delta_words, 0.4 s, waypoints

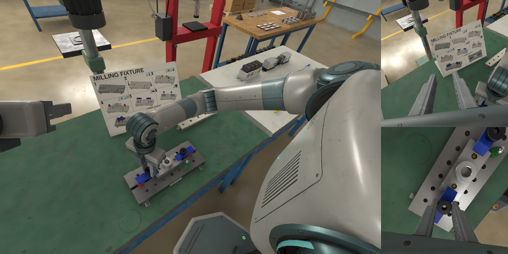R -98 647 327, 0 100 0, 88 0 -47, 30. L -265 287 278, -9 61 78, 99 0 12, 35. Camera 1603, 8 75 66, 99 -10 0

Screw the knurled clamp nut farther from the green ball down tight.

R right 0 cw 1 open 12 L away 1 tipaway 0
